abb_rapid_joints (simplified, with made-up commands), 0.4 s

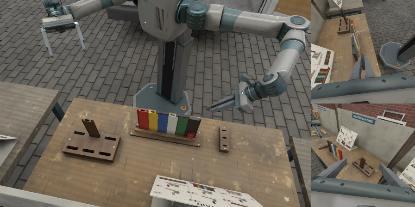R joints 62 40 -37 116 -97 66 -3, 636 -75 394, 40 79 -46, 90 -43 4, 128. L joints 77 111 -85 107 132 -68 104, 361 559 233, 31 -58 -76, -88 -48 1, 12. Torso joints 729. Base. Camera 947 687 955, -48 -38 -79, -64 77 1
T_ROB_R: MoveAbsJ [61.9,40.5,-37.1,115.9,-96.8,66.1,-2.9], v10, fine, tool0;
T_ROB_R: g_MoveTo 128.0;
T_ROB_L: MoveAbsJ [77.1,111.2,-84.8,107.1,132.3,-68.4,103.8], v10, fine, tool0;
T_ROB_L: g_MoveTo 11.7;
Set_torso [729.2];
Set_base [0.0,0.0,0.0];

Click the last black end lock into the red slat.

T_ROB_L: MoveAbsJ [75.2,103.1,-76.6,114.9,126.6,-62.2,121.6], v300, fine, tool0;
T_ROB_L: g_MoveTo 0.0;
Set_base [0.0,-0.1,0.0];
